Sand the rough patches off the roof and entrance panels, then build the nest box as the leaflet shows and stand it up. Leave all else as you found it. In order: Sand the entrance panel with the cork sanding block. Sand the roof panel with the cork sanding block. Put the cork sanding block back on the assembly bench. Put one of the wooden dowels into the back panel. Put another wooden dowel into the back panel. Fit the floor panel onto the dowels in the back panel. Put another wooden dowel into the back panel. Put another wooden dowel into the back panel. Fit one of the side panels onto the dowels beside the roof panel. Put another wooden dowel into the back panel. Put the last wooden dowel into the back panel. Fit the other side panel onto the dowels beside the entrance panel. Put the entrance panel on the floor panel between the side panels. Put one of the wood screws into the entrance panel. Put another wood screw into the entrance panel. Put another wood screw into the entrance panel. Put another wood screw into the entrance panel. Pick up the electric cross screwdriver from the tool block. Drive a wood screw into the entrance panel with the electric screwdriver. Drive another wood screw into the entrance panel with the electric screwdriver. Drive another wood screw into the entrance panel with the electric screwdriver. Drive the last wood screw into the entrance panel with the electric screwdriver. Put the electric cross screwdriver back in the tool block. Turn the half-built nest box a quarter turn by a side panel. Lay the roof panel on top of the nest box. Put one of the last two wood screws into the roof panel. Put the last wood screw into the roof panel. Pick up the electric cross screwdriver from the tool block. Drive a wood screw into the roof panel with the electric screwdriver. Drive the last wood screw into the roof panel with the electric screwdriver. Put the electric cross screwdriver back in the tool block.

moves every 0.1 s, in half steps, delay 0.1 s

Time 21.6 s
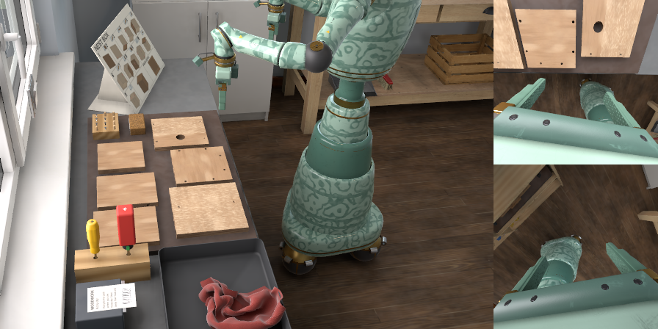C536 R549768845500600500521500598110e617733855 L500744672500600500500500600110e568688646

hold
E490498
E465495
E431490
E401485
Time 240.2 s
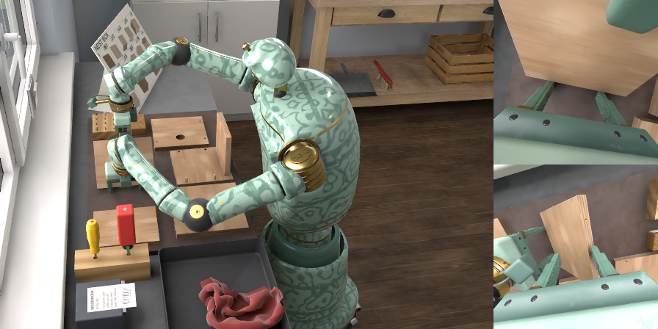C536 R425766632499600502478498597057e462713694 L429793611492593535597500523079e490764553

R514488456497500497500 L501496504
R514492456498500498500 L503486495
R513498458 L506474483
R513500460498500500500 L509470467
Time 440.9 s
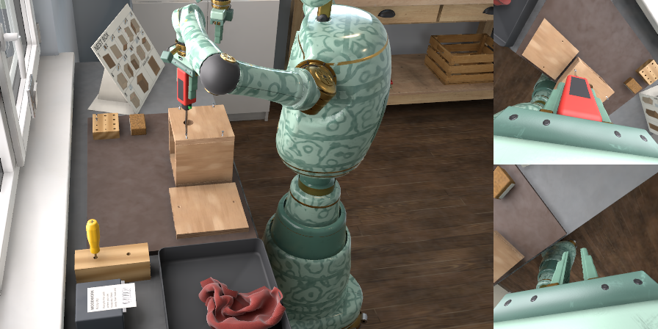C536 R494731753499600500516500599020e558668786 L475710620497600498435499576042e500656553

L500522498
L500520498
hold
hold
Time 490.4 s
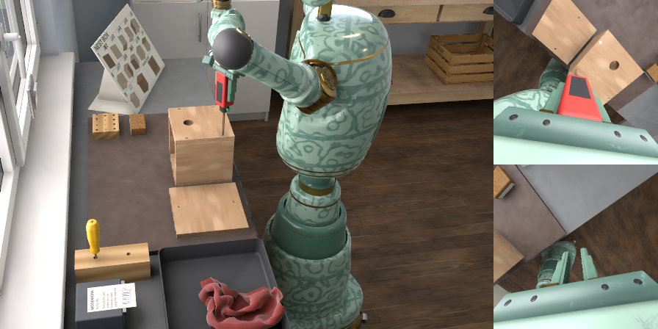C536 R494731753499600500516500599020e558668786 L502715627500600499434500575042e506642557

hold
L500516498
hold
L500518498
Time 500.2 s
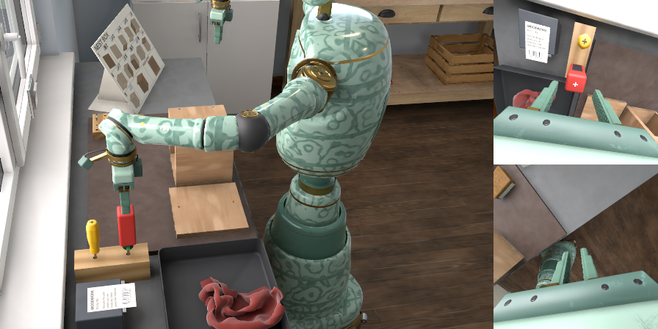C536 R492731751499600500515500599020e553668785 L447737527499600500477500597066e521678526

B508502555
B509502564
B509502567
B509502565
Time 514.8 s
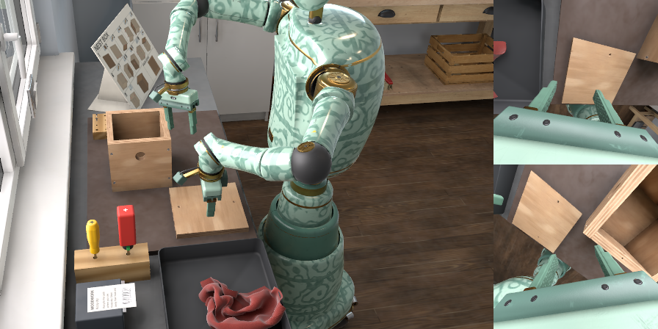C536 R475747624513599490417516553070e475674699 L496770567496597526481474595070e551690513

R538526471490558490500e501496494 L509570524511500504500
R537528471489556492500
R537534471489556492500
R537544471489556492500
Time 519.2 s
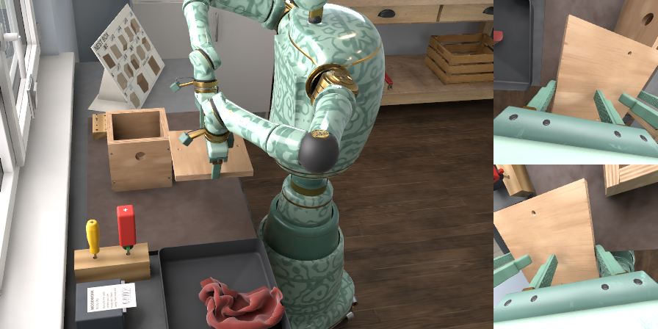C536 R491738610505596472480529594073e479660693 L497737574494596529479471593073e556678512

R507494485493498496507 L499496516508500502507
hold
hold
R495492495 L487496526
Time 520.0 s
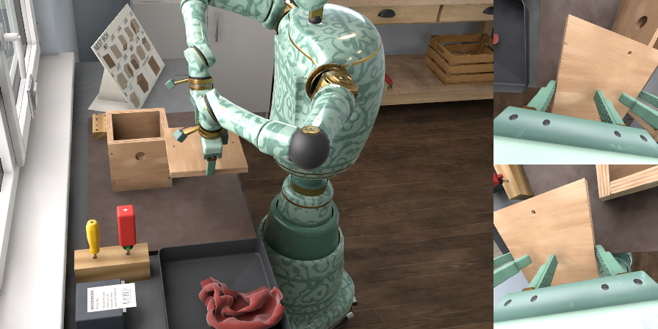C536 R485738614506596472479529594073e478662699 L491737578495596529479471593073e546676515

R452494527 L444496556
R447494530 L441494560507498504500
R447494530492498498500 L439494561
R447494530 L441494560
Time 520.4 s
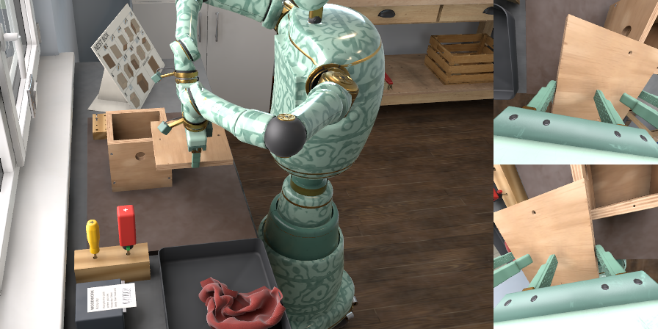C536 R474738623506596472479529593073e477665709 L480737587494596528479471593072e533673523

R449494529 L441494558
R449494529 L441494560
R449496531 L441494560
R447494530492498498500 L441494560507498504500
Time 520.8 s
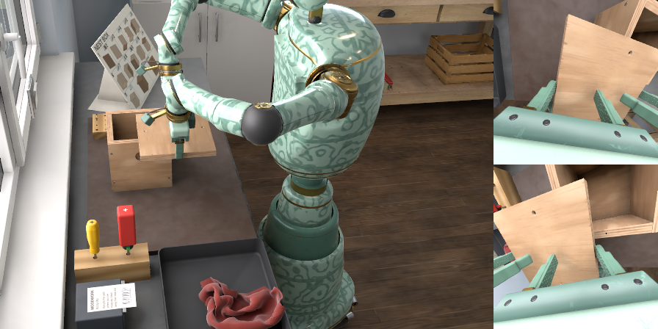C536 R463738631507596472479529593072e476668715 L469737595494596528479471593072e524673529

R447494530 L441494560
R449494531e502510523 L441494560
R449494531 L441494560
R447494530 L441494560
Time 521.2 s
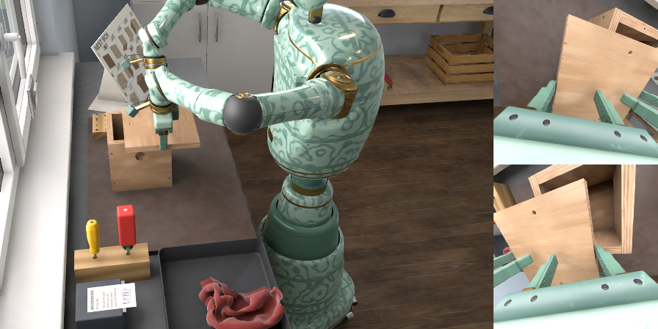C536 R450738641507595471478530593072e477671722 L456737605494596528478471593072e511674543

R447494530494498501500 L441494560508498502500
R447494530 L441494560
R452496527 L446494556
R473496515 L467494542
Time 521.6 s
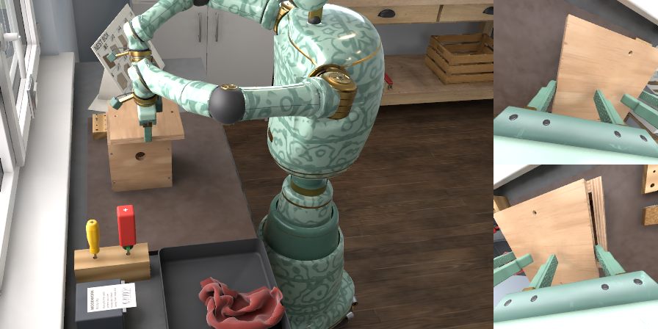C536 R437738650507596471477530593072e476674724 L444737615494596529477471593072e503676556

R495496497 L489494526
hold
hold
hold
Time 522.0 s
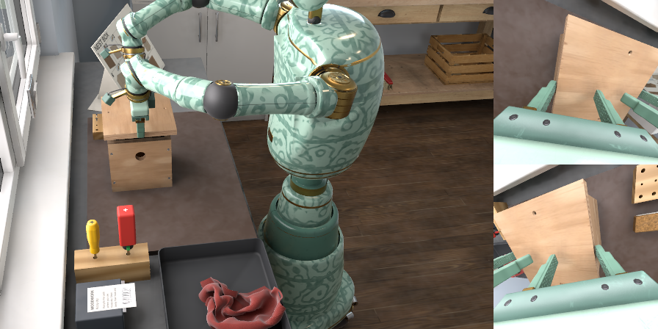C536 R434738652507596471477529593072e476674724 L441737617493595529477470593072e502676558

hold
hold
R509494485
R507500483 L499498514
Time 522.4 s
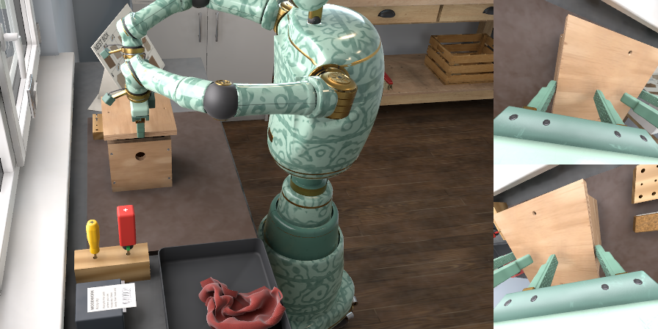C536 R434738653507596471477529593072e476674724 L441737617493595529477470593072e502676558

R506512479492500498500 L496510511504500503500
R505522476490500498500 L494520511
R503524476 L494522511504502501500
R504522478 L495518513506502501500
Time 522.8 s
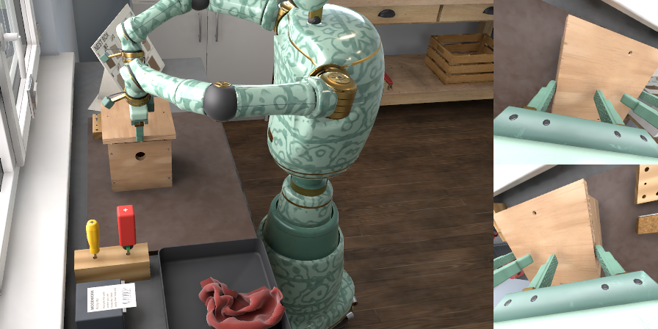C536 R433743651507595470478530593072e476678723 L440742616493596527478472593072e502679559

R508516481492500498500 L499514516
R510512482 L501512516e500506502
R509510484 L501510516
R507508483 L500506518
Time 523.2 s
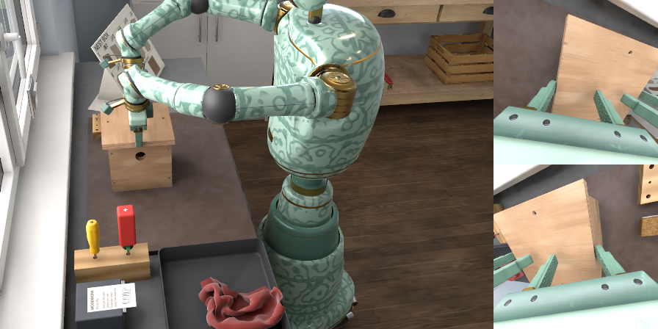C536 R433747651506595470478531593072e476679723 L439745616493596527478472593072e501680559

hold
L500506518
hold
hold
R507500483 L500500518
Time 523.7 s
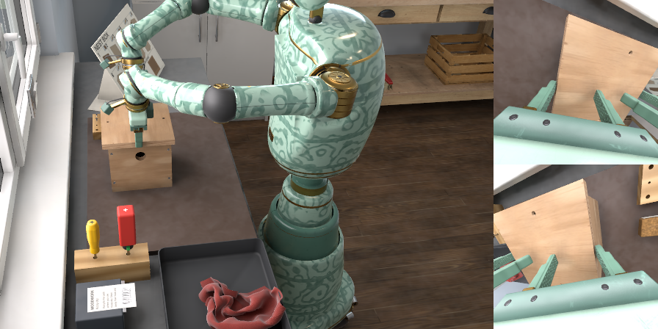C536 R433747651506595470478530593072e476680722 L439745616493596526478473594072e501680560

R509496484 L500496518
R512494482 L505496517
R516496483 L507496518
R516500483 L507500518
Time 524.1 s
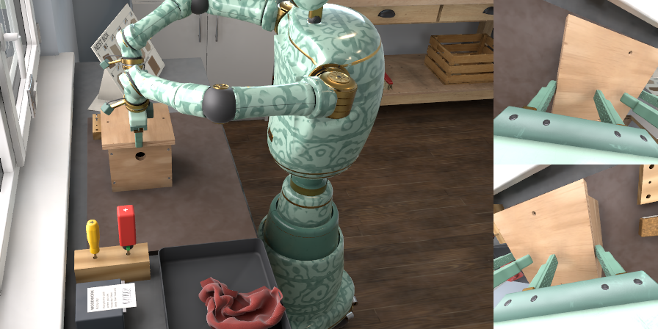C536 R434747651506595470478531593072e476679723 L440745616493596527478472594072e501680559

R511504484 L504504519
R509504484
L502504519
hold
hold
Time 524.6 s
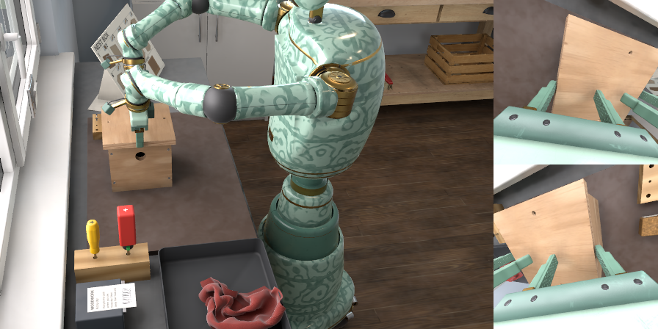C536 R434747651506595470478530593072e476679723 L440745616493596526478473594072e501680559

hold
R509498484 L502498519
R512494482 L504494519
R512496482 L505498517
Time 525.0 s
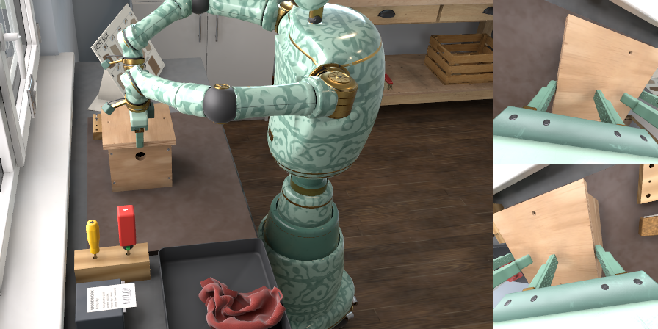C536 R434747651506595470478530593072e476679723 L440745616493596527478473594072e502680559

R509500484 L503502517
R509502484
hold
hold
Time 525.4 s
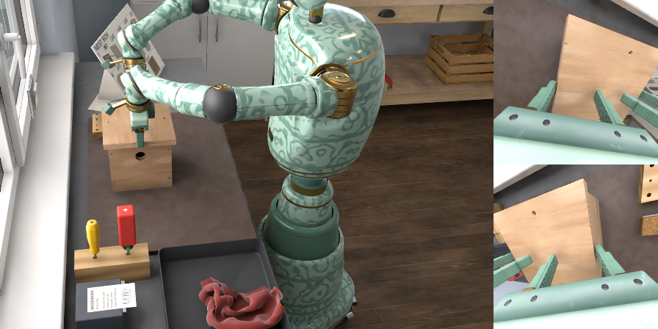C536 R434747651506595470478531593072e476679723 L440745616493596527478472594072e502680559

R507502487 L502502513
R505502493 L503502507
R502502498 L502504502
R501502504 L503502496
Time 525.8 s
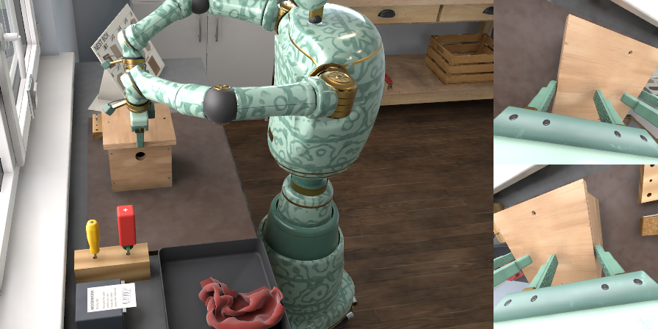C536 R434747651506595469478531592071e476680723 L440745616493596528478471593071e502680558

R500492510496498499510 L504492489
R499478516 L504476482500498500500
R499448514 L505448487
R500432510500500500490 L506430491
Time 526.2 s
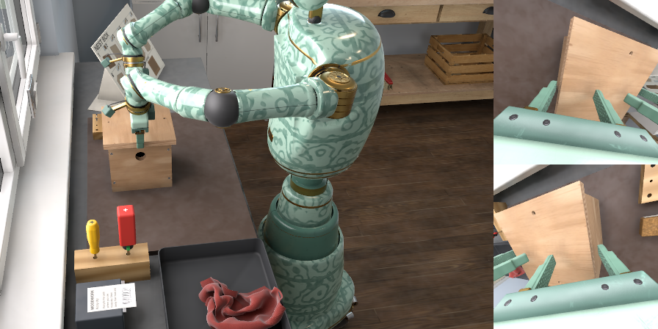C536 R434744654507594467477534591080e477678727 L441742613493595530478469593070e503678555

R501448504 L503448496
hold
R500498500500500498500 L500500500
hold
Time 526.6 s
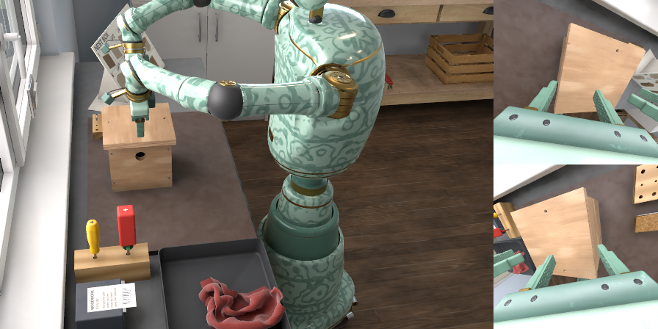C536 R434736654507594467477534591080e477675727 L441734612493595530478469593070e504675554

R502500500
hold
hold
hold
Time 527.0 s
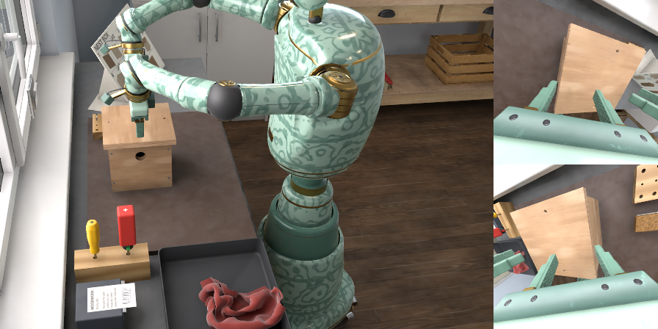C536 R434736654508594467478534591070e477675727 L441734612493595530478469593070e504675554

R500498500
R502496500e500494500 L502498500e500498498
Re500498502 L502496500e501502496
Re499506504 Le499506496
Re497510504 Le499510496
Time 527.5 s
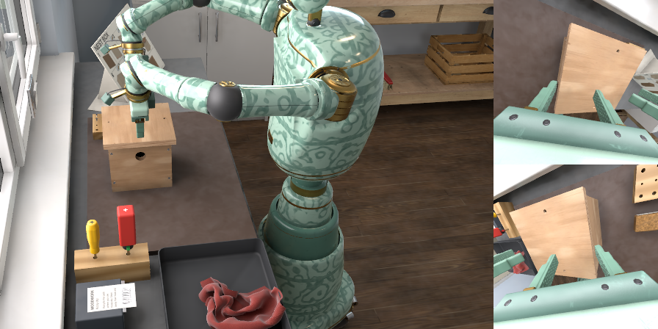C536 R434736655508594467478534591070e477675727 L441734612493595530477469593070e504675554

R502498500e497516505 Le497514493
Re496518507 Le499514494
R502498500e496520507 Le497518493
R502496500e497518505 Le498520491
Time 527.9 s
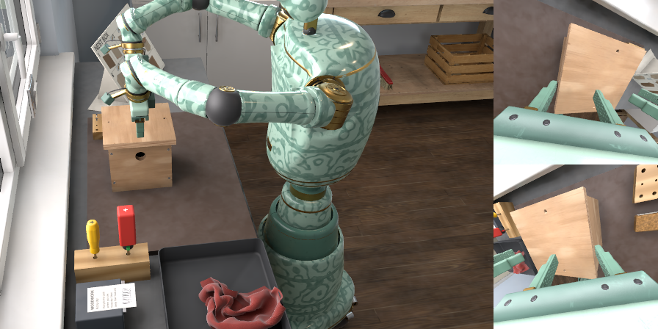C536 R433735654507594467478534591070e476679728 L441734612493595530477469592070e503678553

Re495522505 Le495520493
Re495522505 Le497516495
Re495520503 Le497516495
R502498498e495518503 L502498500e495518493
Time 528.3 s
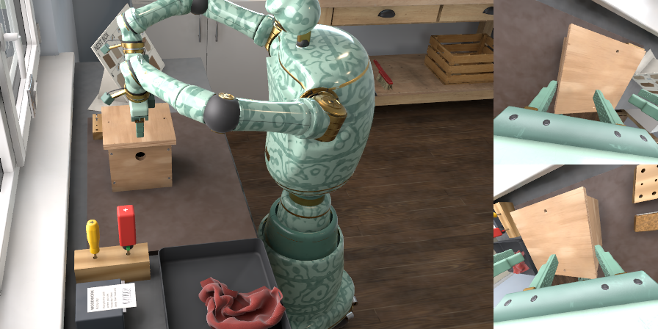C536 R433735655507594467478534591070e475683729 L441734612493595530477469592070e502682551

Re495518503 Le495520493
R502502500e497518504 Le495516495
Re498512502 L500500500e498510498
L502502500e501508496
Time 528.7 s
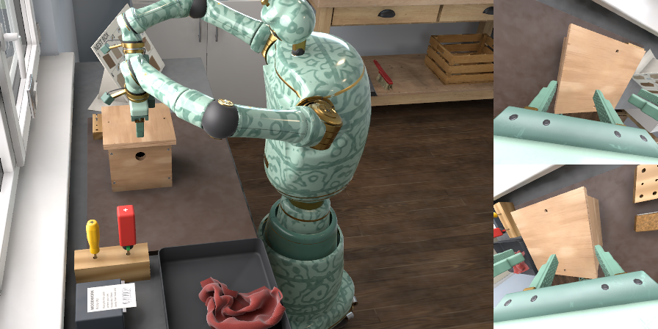C536 R434736655507594467478534591070e474687730 L441734612493595530478469593070e502686551

hold
hold
hold
hold
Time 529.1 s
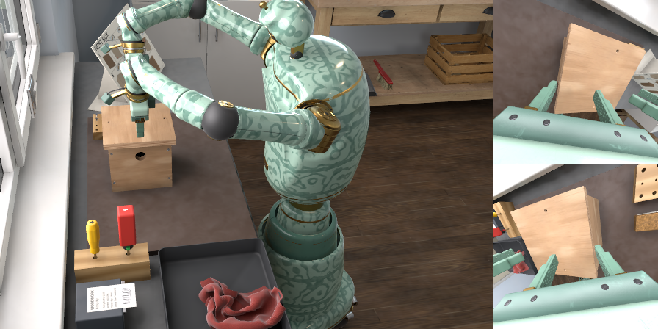C536 R434736655507594467478534591070e474687730 L441734612493595530477469592070e502686551

hold
hold
R479500522503500505460 L518480479498502500500
R456506546508502510460 L536466454494502499500
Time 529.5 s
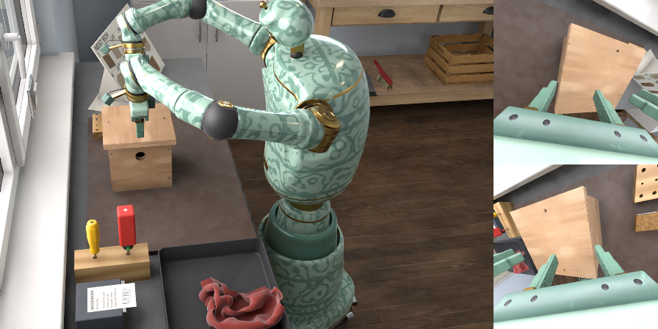C536 R433736655507594467478533592068e474687730 L441734612493595530478469593070e502686551

R438536563511504515468 L553486429490502498500
R429566571513506517500 L566522415488502498500
R421584576513506517500 L572542406487502495500
R419586578514506519500 L572542404487502495500
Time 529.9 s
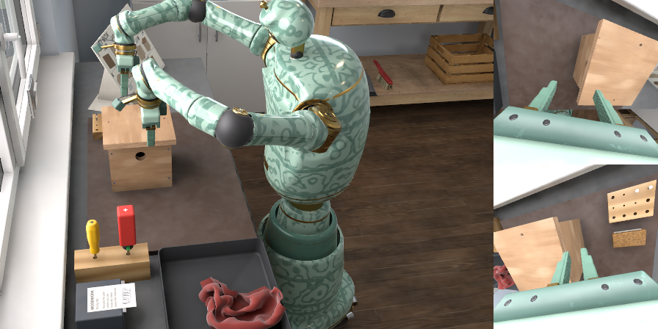C536 R420745669497597475477524594020e474691732 L453734597494597523479476595070e510684540

R421584578514504519500 L574540407487504495500
R423584578514504519500 L574542405485504495500
R423584578514506519500 L572542404485502495500
R423584576514506519500 L572542404487502495500
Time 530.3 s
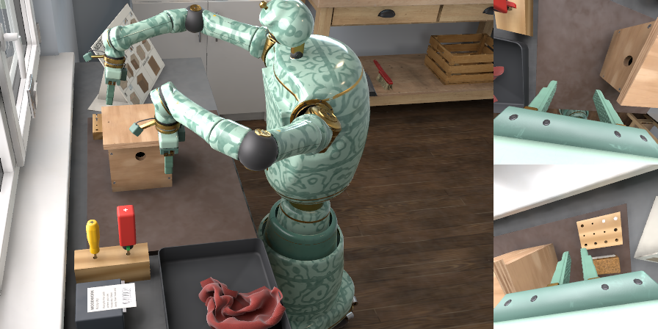C536 R402765687483598486478510597020e472704734 L469743574497599513480487597070e528690522

R431588570513504519500e489546485 L572542406487502495500
R441590560511504516500 L574542405487504495500
R464558536 L574542405484504497500
R487520514503502505500 L569538412486502497500
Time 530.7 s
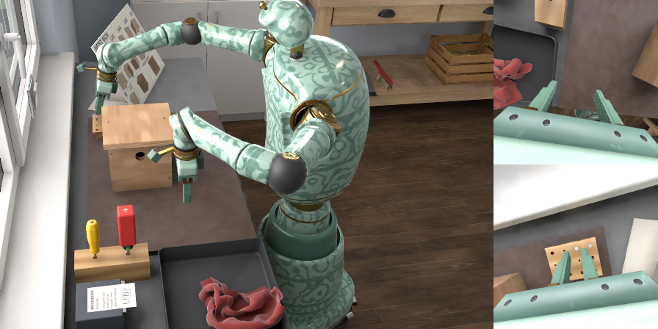C536 R391781698475596493480501598020e470711731 L482751557498600505482494598070e540695514

L546524444
L519510477496500497500
hold
L500500502
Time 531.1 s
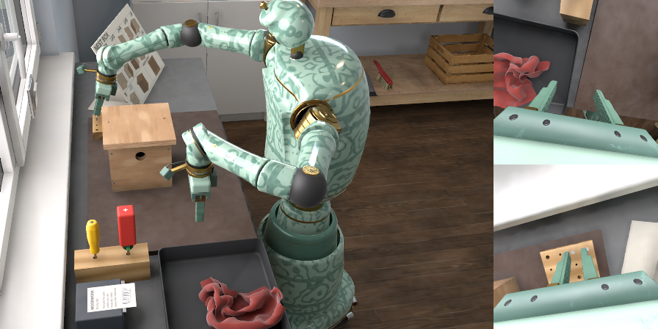C536 R390782699473596494480500598020e470713730 L489755547499600500482499598070e552701510

hold
hold
R500498498
R501498496
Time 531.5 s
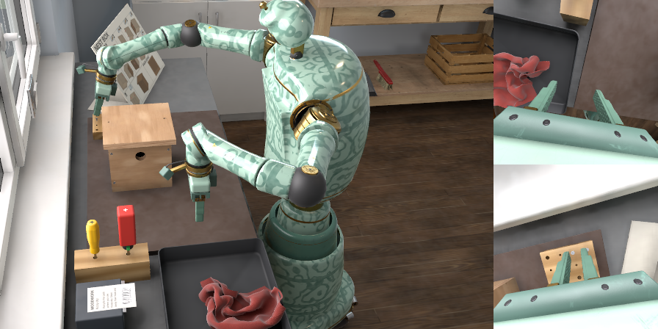C536 R390782699473596494480500598020e470713730 L489755547500600500482500598070e552701510

hold
hold
hold
R501514496500498500500
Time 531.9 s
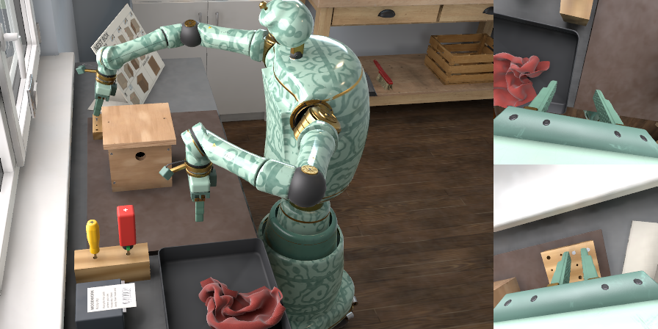C536 R390782698473596494480500598020e470713730 L489755547500600500482500598070e551701510

R502528490502496500500
R502530492
R502522498
R502510500
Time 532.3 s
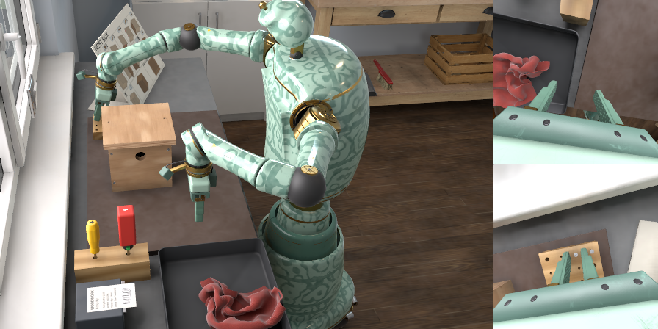C536 R390787697473596495479500598020e469715728 L489755547500600500482500598070e551701510

hold
hold
R500500500500500500480
hold
hold
